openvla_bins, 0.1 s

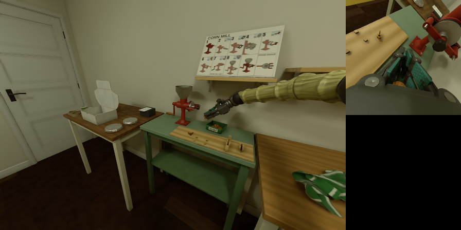R 254 4 839, -73 49 48, 14 -57 81, 3. Camera 1285, 0 -93 -36

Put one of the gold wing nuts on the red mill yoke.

134 119 140 135 127 148 0
